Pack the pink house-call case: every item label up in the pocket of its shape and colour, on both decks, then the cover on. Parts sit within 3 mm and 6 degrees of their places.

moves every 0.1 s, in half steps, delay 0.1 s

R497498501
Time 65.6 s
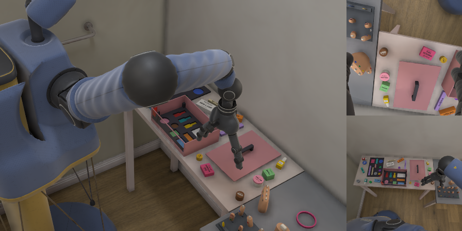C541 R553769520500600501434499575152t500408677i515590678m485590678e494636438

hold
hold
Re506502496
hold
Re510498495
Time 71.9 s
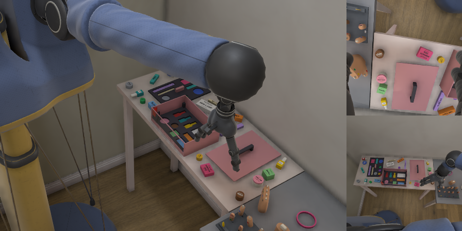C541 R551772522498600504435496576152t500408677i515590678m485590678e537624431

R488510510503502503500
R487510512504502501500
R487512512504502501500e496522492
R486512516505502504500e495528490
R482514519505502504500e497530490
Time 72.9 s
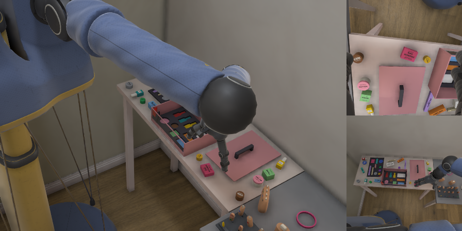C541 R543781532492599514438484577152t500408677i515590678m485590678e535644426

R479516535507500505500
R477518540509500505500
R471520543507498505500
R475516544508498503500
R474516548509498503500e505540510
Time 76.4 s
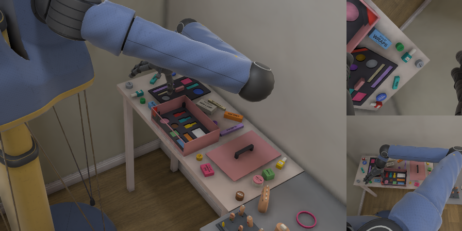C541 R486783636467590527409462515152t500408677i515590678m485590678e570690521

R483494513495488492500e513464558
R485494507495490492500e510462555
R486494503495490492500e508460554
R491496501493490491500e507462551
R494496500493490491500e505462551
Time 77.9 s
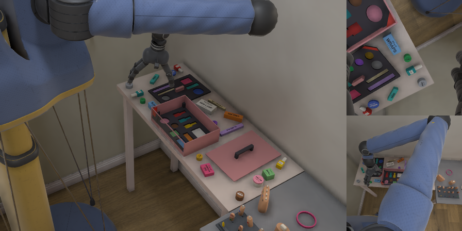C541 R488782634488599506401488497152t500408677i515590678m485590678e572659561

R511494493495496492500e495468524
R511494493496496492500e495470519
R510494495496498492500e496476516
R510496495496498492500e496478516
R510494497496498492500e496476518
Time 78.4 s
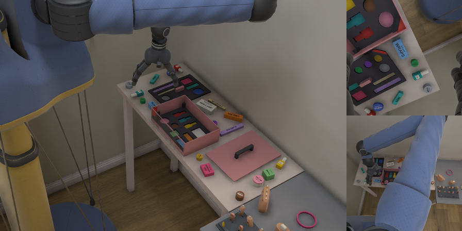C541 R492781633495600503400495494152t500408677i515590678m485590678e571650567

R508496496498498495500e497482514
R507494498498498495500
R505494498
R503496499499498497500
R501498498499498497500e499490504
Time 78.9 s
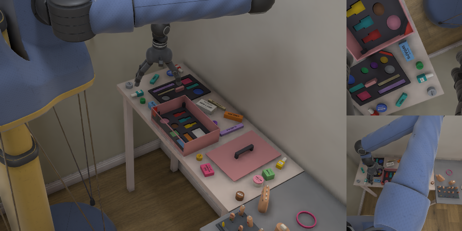C541 R495780632499600501400499493152t500408677i515590678m485590678e570647570

R500496500499500497500
hold
R498498499
hold
hold
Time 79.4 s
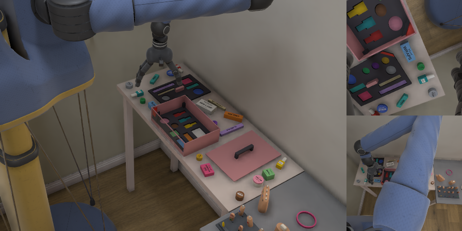C541 R496780631500600500400500493152t500408677i515590678m485590678e570645571

hold
hold
hold
R495496502
R493496502
hold
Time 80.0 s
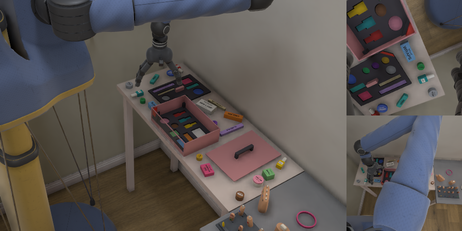C541 R495780632500600500400500493152t500408677i515590678m485590678e570645571

hold
R498494499t500501500i500499500m500499500
R496478500t500509500i500491500m500491500
R492460505500498500500t500512500i500488500m500488500
R474450529500494500500t500511499i500489499m500489499
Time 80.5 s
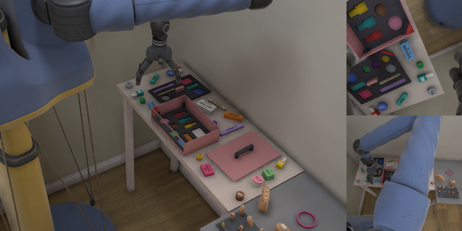C541 R495777632500600500400500492147t500414677i515584679m485584679e570644571

R453456557498492499500t500508499i500490499m500490499e473472569
R439486580499488497500t500506500i500489500m500489500e460494598
R433524584500486500500t500506500i500488500m500488500e455524599
R446566565500484500500t500507500i500488500m500488500e463554578
R466596541500484500500t500507500i500488500m500488500
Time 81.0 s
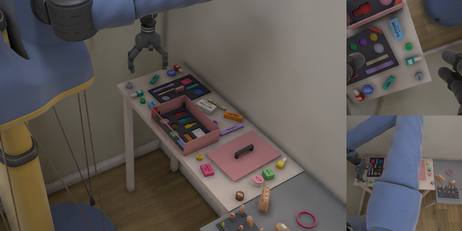C541 R481775650500600499402500482116t500427677i515566678m485566678e561641591

R477614521502484501500t500508500i500488500m500488500
R488618509503486499500t500508500i500488500m500488500e482586521
R492610504503488499500t500509500i500488500m500488500e485578512
R495600502503490499500t500509500i500488500m500488500e488572504
R498574499t500510500i500488500m500488500
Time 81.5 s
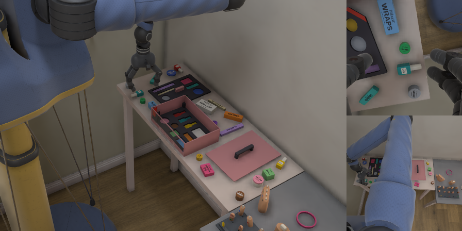C541 R477808655500600499405500468082t500441677i515546678m485546678e553666603

R498546499502498501500t500510500i500488500m500488500
R499522497t500511500i500488500m500488500
Rt500512500i500488500m500488500
Rt500512500i500495500m500495500
Rt500512500i500495500m500495500
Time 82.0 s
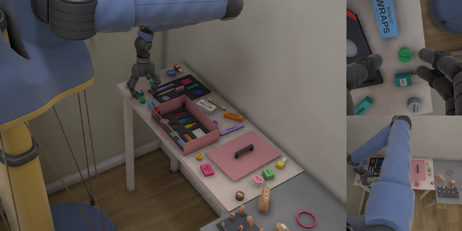C541 R477815655500600500406500467048t500459677i515529678m485529678e553671602

Rt500512500i500496500m500496500
R497498501t500504500i500499500m500499500
Rt500506499i500494499m500494499
Rt500503500i500499500m500499500
R497508501t500506499i500496499m500496499
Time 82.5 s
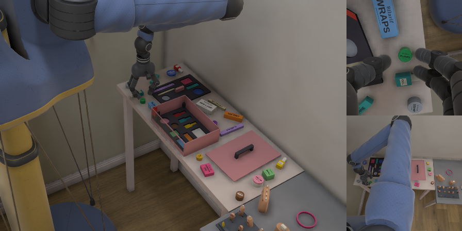C541 R477815655500600500406500467031t500470676i515524678m485524678e553671602

R497520503t500514496i500491497m500491497
R497526503t500502500i500501500m500501500
R497526501
R498524499i500506502m500506502
R498522499
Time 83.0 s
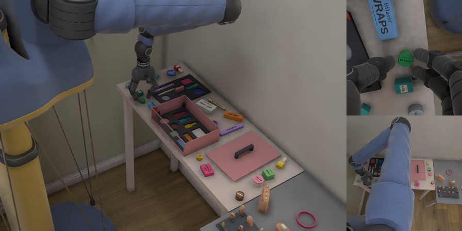C541 R477822655500600500406500467027t500474676i515524678m485524678e551677602

R497514501
R497504501
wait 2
Rt500504500i500495500m500495500
hold
Rt500504500i500495500m500495500
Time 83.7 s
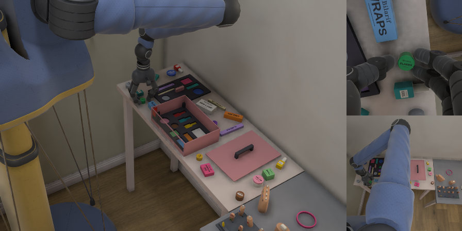C541 R477824655500600500406500467023t500477676i515522678m485522678e551678602

Rt500504500i500495500m500495500
Rt500504500i500495500m500495500
Rt500499500i500499500m500499500
Rt500503499i500498499m500497499
Rt500507497i500495498m500495498
Rt500511496i500493497m500493497
hold
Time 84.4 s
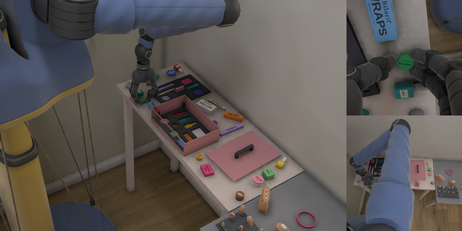C541 R477824655500600500406500467017t500479676i515518678m485519678e551678602

R496490499i500493497m500492497e498490506
R498468499i500493498
R508444503
R529422508498498499500
R560422516498498499500
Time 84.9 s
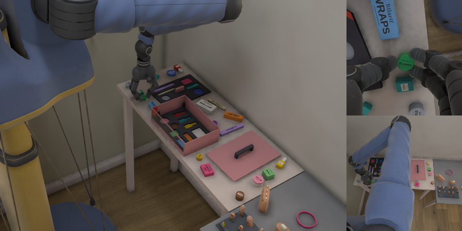C541 R479815656500600500406500467016t500479676i515518678m485518678e554669601

R595448524500498500500e535442457
R617480528500498500500e532460454
R628494530500496500500e527474457
R626502529e519486465
R617512528500498500500e515496471
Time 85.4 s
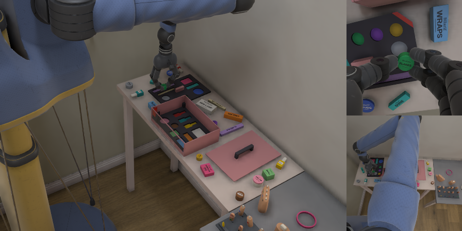C541 R509807663500600500407500464016t500480676i515517678m485518678e561658590

R602526525501498498500
R561548514
R524556505
R503546499
R498524499
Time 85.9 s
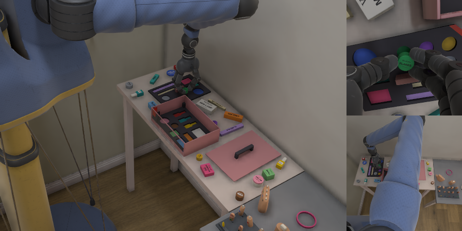C541 R528818667500600499407500463016t500480676i515517678m485518678e561665589

R496510500
hold
hold
R497500501
R497502501
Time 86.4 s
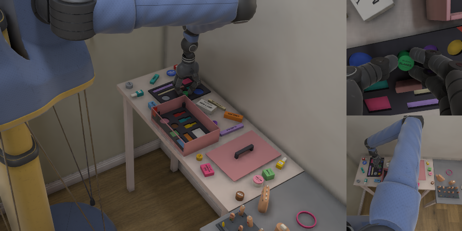C541 R528820667500600500407500463016t500480676i515517678m485518678e561667589

R496504500
R496504499
R498502499
R498502499
hold
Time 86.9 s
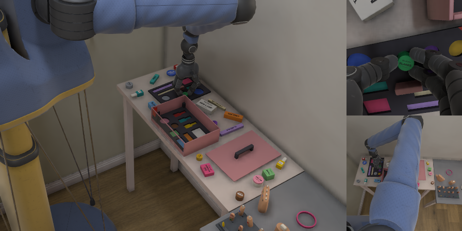C541 R528822668500600500407500463016t500480676i515517678m485518678e561668589

hold
hold
Rt500505499i500497499m500496499
Rt500499500i500499500m500499500
Rt500499500i500502500m500502500
Rt500498500i500503500m500503500
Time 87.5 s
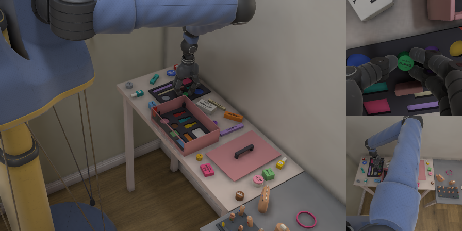C541 R528822667500600500407500463018t500478677i515517678m485518678e561668589

Rt500497500i500504500m500504500
Rt500492500i500510500m500509500
Rm500509500
Rt500495500
Rt500499500m500504500
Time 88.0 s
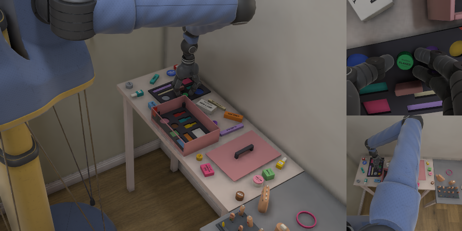C541 R528822667500600500407500463035t500470677i515527678m485528678e561668589

Rm500503500
R497488501m500501500
R497472501m500499500e500482504
R492450497500498500500e507462498
R486426493500496500500
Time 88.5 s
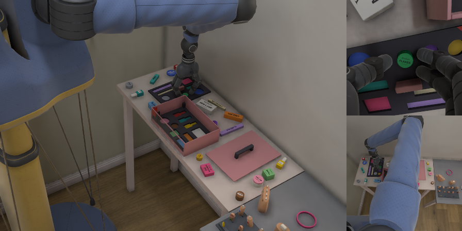C541 R528818667500600500407500463037t500470677i515529678m485530678e562663589

R465420479500494500500
R441428463498490499500
R421452448497488501500
R407476440499488502500e502492494
R404494437500488500500e499500502
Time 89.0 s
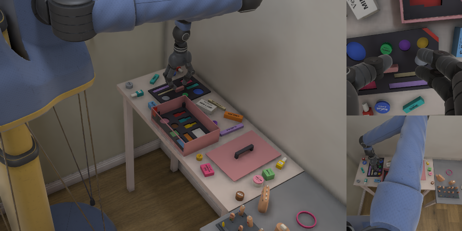C541 R514801657501600500411501455037t500470677i515529678m485529678e564653585

R402500436498488499500e493512512
R413518442497490501500e494528511
R434540459499492502500
R458550474
R481544487498498499500
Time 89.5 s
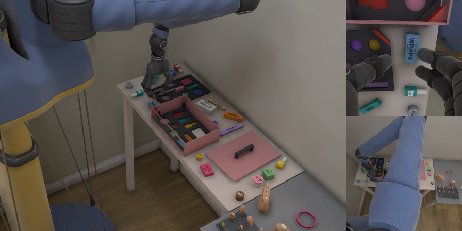C541 R492807643500600500415501447037t500470677i515529678m485529678e562662588

R495528496
hold
hold
hold
hold
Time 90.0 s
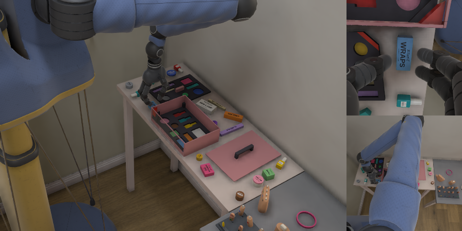C541 R491813642501600500415500447037t500470677i515529678m485529678e561665589

R498512499500498500500
R497526501
R497530501
R497528501
R496524499
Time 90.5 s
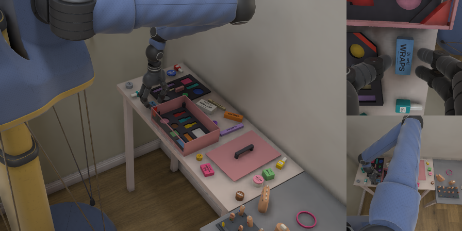C541 R491818642501600500416500446037t500470677i515529678m485529678e560670589

R496516499e504526484
hold
R498500499
hold
hold
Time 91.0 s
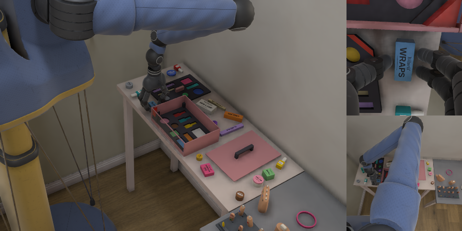C541 R491822642501600500416500446037t500470677i515529678m485529678e560673588

Rt500504500i500496500m500496500
Rt500505500i500490500m500490500
Rt500505500i500495500m500495500
Rt500505500i500495500m500495500
Rt500502499i500499499m500499499
Rt500505498i500495498m500496498
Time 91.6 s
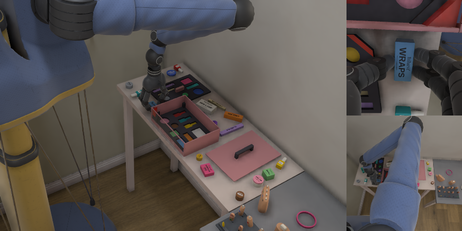C541 R491822642501600500416500446026t500474677i515523678m485523678e560673588

Rt500509497i500493498m500493498
Rt500510497i500492498m500493498
R497496501
R493486506m500493498
R488478515
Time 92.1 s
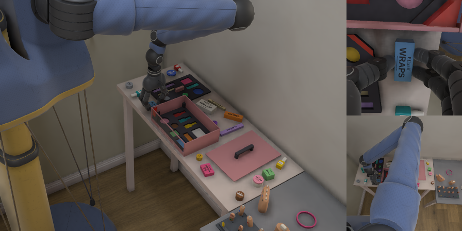C541 R490821642501600500416500446024t500475676i515522678m485522678e560673588

R480486527
R475498533
R480508525500500500500
R492512510
R498508499
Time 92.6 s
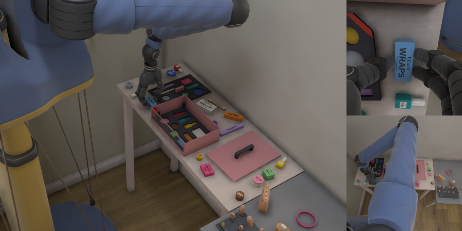C541 R486821648500600500416500446024t500475676i515522678m485522678e557674594

hold
R498498499
hold
Rt500507498i500494499m500495499
Rt500502499i500498499m500498499
Rt500499500i500501500m500501500
